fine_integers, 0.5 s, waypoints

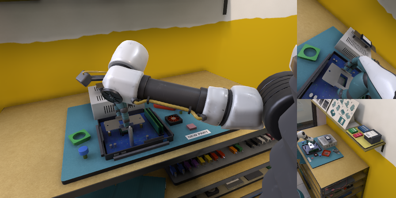R 462 -327 69, 0 0 -100, 58 -81 0, 52, tips 15 12 124, 24 79 125, 6 79 126, -10 43 56, -22 42 51. Base. Camera 234 118 356, 28 -86 -42, -96 -27 -7
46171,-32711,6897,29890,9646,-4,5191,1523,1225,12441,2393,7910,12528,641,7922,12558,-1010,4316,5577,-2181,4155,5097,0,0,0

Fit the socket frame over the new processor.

46103,-32745,5564,29897,9635,3,3695,1626,3068,12218,2342,7005,12401,608,7011,12383,-1023,4345,5553,-2111,4073,5188,-8,1,0
